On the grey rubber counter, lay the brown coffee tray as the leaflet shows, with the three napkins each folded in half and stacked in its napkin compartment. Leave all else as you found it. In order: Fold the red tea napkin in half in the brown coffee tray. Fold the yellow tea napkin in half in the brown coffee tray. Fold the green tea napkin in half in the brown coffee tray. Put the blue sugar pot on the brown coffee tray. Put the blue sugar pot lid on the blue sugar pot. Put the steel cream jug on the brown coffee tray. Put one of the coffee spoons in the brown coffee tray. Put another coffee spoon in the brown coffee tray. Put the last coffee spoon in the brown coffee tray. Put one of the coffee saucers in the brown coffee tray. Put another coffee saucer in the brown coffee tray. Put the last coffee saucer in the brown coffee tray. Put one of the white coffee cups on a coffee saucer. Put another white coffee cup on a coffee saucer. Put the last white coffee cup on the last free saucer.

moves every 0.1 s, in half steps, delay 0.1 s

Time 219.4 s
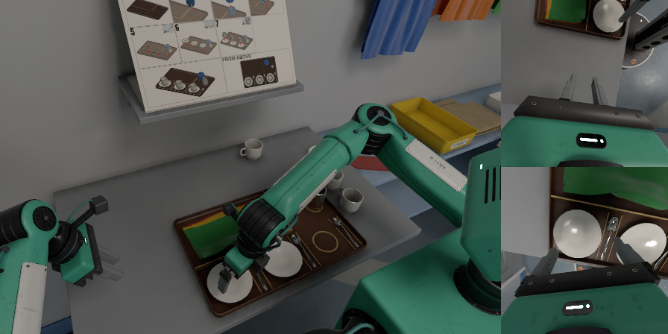C541 R508677361487598512567500575110e582608417 L443656345542588523547501412030e447632247

R539468563500508500500e553480535
R542476567500510500500
R546480568500510500500
R549484573500510498500
R552486576502508498500
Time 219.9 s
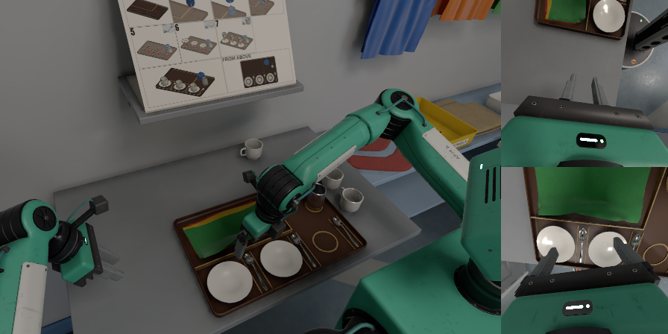C541 R518669377487598512573501569110e597603427 L443656345542588523547501412030e447632247

R554488578502508500500
R554488578500510500500
R557490580500510500500
R557492580500508500500
R557494580500508500500e577500522
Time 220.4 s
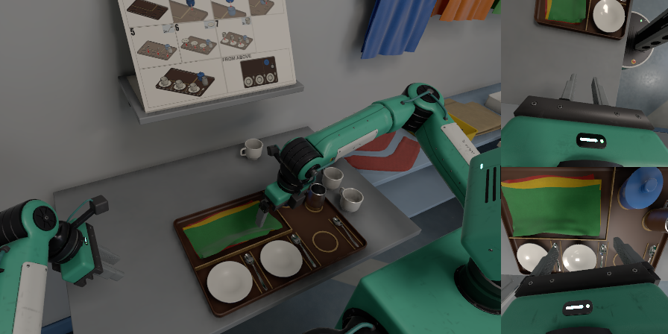C541 R531666398489598513578500563110e617603437 L443656345542588523547501412030e447632246

R554496578500508500500
R554496578502508500500
R556500578502508498500
R559500579
R561500581500504500500
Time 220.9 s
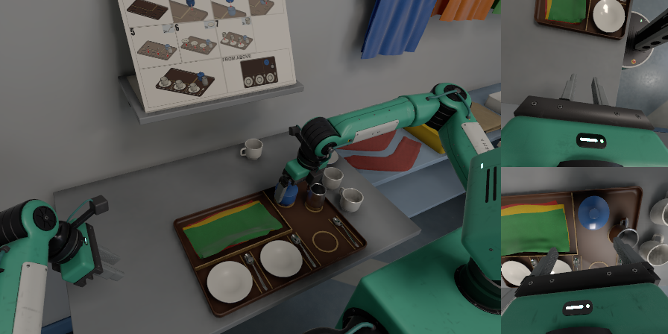C541 R545665419490598514582500557110e638604442 L443656345542588523547501412030e447631246

R561498581500506500500
R561500581500506500500e570510501
R561500579502506500500
R561500579502506500500
R559500579500506500500
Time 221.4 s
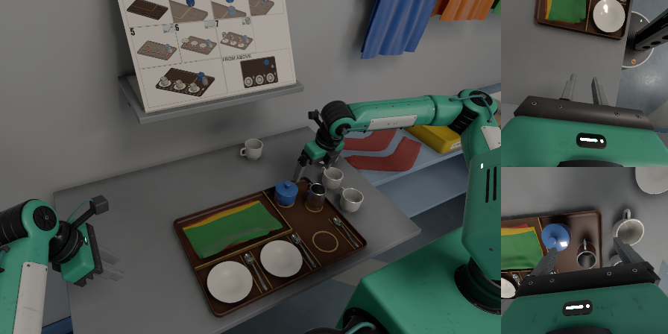C541 R561666440491599514585500553110e658608443 L443656345542588523547501412030e447632246

R556502578500506500500
R553502574
R549504573502504500500e536508494
R544504570502506500500
R542504567500506500500
